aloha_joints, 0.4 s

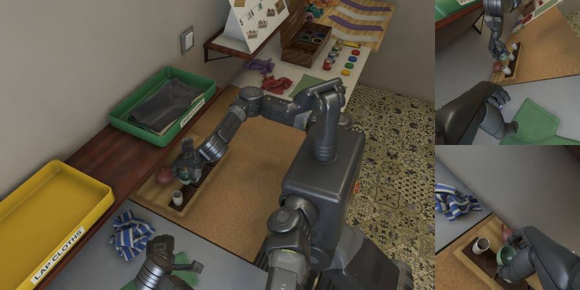R joints 98 4 -84 101 50 -93 84, 483 109 111, 3 0 -100, 99 16 3, 42, tips 15 19 125, 21 75 125, 4 77 125, -13 70 121, -27 72 109. L joints 70 108 -63 117 132 -56 -57, 349 394 124, 6 -8 -99, -56 82 -10, 46, tips 15 -16 124, 21 -77 125, 4 -78 125, -13 -78 122, -28 -80 109. Torso joints 175. Base. Camera 13 690 1047, 35 -60 -72, -87 -49 0
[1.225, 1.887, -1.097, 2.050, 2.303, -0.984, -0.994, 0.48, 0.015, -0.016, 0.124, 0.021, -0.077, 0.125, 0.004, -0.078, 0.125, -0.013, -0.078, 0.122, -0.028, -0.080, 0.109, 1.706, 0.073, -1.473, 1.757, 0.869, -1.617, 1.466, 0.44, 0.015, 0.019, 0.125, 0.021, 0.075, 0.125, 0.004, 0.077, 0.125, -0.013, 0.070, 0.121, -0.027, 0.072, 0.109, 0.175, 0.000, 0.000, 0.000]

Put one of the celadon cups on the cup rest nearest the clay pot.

[1.225, 1.887, -1.097, 2.050, 2.303, -0.984, -0.995, 0.48, 0.015, -0.017, 0.124, 0.021, -0.077, 0.125, 0.004, -0.077, 0.125, -0.013, -0.078, 0.122, -0.028, -0.080, 0.109, 1.662, 0.055, -1.510, 1.739, 0.817, -1.589, 1.486, 0.29, 0.015, 0.025, 0.124, 0.021, 0.072, 0.125, 0.005, 0.074, 0.125, -0.013, 0.071, 0.121, -0.027, 0.073, 0.109, 0.175, 0.000, 0.000, 0.000]
